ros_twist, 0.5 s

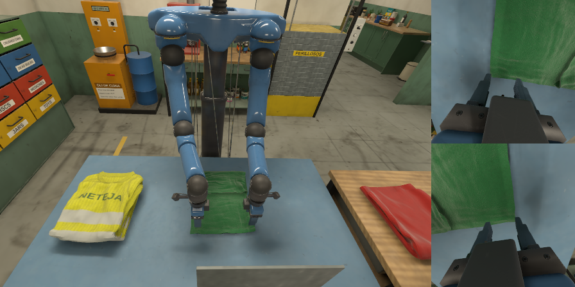R 635 -87 881, 0 0 -100, 100 0 0, 52. L 630 146 878, 0 0 -100, -100 0 0, 52. Base. Camera 1091 -67 1690, -76 6 -65, 4 100 5

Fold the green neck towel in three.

right_twist: {linear: {x: 0.000, y: -0.002, z: -0.060}, angular: {x: 0.00, y: 0.00, z: 0.00}}
right_gripper: {position: 0.052}
left_twist: {linear: {x: 0.000, y: 0.000, z: -0.058}, angular: {x: 0.00, y: 0.00, z: 0.00}}
left_gripper: {position: 0.052}
cmd_vel: {linear: {x: 0.000, y: 0.000}, angular: {z: 0.000}}
